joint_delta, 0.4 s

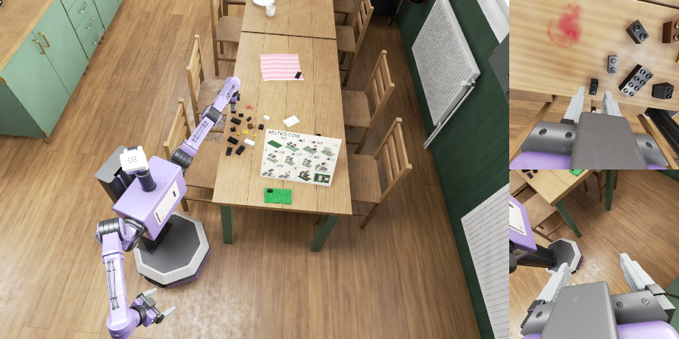R joints 170 6 -48 84 87 -134 -70, 402 -420 1082, 17 62 -77, 96 -27 0, 94. L joints 154 64 -93 41 58 -93 -53, 78 849 804, 0 0 -100, 31 -95 0, 35. Torso joints 552. Base. Camera 786 -542 2431, -19 51 -84, 91 41 4

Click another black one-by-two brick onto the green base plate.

R500499500500500500500500 L484517519496492522497495 B500500500
